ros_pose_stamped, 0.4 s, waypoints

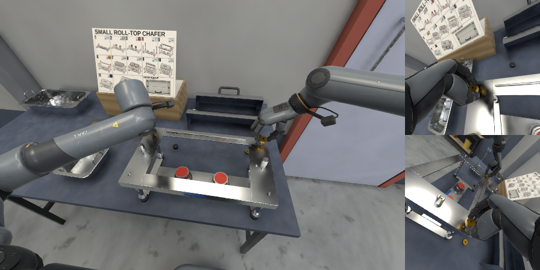R 533 -161 201, 1 1 -100, 4 100 1, 17, tips 17 32 123, 25 67 125, 6 63 124, -14 43 56. L 545 250 193, -2 0 -100, -89 -46 2, 17, tips 17 -31 123, 25 -65 124, 6 -65 124, -14 -43 56. Base. Camera 131 9 602, 70 8 -71, 12 -99 0
right_pose: {position: {x: 0.5330, y: -0.1607, z: 0.2015}, orientation: {x: 0.022, y: 1.000, z: 0.005, w: 0.004}}
right_gripper: {position: 0.0169}
right_thumb: {thumb_x: 0.0172, thumb_y: 0.0315, thumb_z: 0.1227}
right_index: {index_x: 0.0253, index_y: 0.0668, index_z: 0.1248}
right_middle: {middle_x: 0.0056, middle_y: 0.0631, middle_z: 0.1238}
right_ring: {ring_x: -0.0136, ring_y: 0.0427, ring_z: 0.0560}
left_pose: {position: {x: 0.5448, y: 0.2497, z: 0.1931}, orientation: {x: 0.853, y: -0.521, z: -0.007, w: 0.006}}
left_gripper: {position: 0.0172}
left_thumb: {thumb_x: 0.0166, thumb_y: -0.0310, thumb_z: 0.1232}
left_index: {index_x: 0.0251, index_y: -0.0648, index_z: 0.1242}
left_middle: {middle_x: 0.0056, middle_y: -0.0647, middle_z: 0.1240}
left_ring: {ring_x: -0.0136, ring_y: -0.0432, ring_z: 0.0564}
base: {forward: 0.0000, left: 0.0000, turn_left: 0.000}

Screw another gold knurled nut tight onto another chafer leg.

right_pose: {position: {x: 0.5313, y: -0.1601, z: 0.2005}, orientation: {x: 0.022, y: 1.000, z: 0.005, w: 0.004}}
right_gripper: {position: 0.0021}
right_thumb: {thumb_x: 0.0183, thumb_y: 0.0399, thumb_z: 0.1207}
right_index: {index_x: 0.0253, index_y: 0.0580, index_z: 0.1229}
right_middle: {middle_x: 0.0056, middle_y: 0.0620, middle_z: 0.1236}
right_ring: {ring_x: -0.0134, ring_y: 0.0426, ring_z: 0.0563}
left_pose: {position: {x: 0.5447, y: 0.2499, z: 0.1926}, orientation: {x: 0.853, y: -0.521, z: -0.007, w: 0.006}}
left_gripper: {position: 0.0026}
left_thumb: {thumb_x: 0.0180, thumb_y: -0.0429, thumb_z: 0.1200}
left_index: {index_x: 0.0242, index_y: -0.0582, index_z: 0.1223}
left_middle: {middle_x: 0.0056, middle_y: -0.0602, middle_z: 0.1219}
left_ring: {ring_x: -0.0135, ring_y: -0.0428, ring_z: 0.0564}
